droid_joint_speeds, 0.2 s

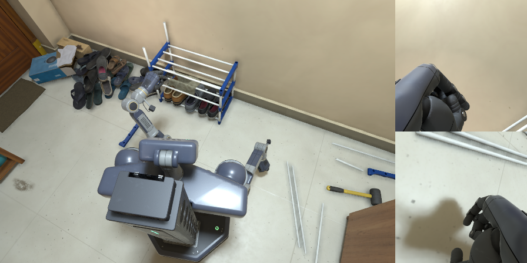R joints 52 19 -34 63 -5 -85 98, 380 -417 75, 10 34 -93, -47 -81 -35, 24, tips 17 20 107, 16 74 108, 6 43 74, -10 40 66, -22 39 60. L joints -9 50 30 114 39 -84 -31, 558 168 681, 74 -40 -54, -48 26 -84, 0, tips 21 -44 81, 17 -48 124, 6 -44 74, -10 -40 66, -23 -38 60. Torso joints 19. Base. Camera -210 -168 1586, 46 12 -88, 15 -99 -5

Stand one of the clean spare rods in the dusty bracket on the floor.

[0.54, -0.03, 0.16, -0.11, 0.02, 0.71, -1.10, 0.83, -0.002, -0.014, 0.000, 0.004, -0.005, 0.001, 0.000, 0.000, 0.000, 0.000, 0.000, 0.000, 0.000, 0.000, 0.000, 0.00, 0.00, 0.00, 0.00, 0.00, 0.00, 0.00, 1.00, 0.000, 0.000, 0.000, 0.000, 0.000, 0.000, 0.000, 0.000, 0.000, 0.000, 0.000, 0.000, 0.000, 0.000, 0.000, 0.000, 0.000, 0.000, 0.00]
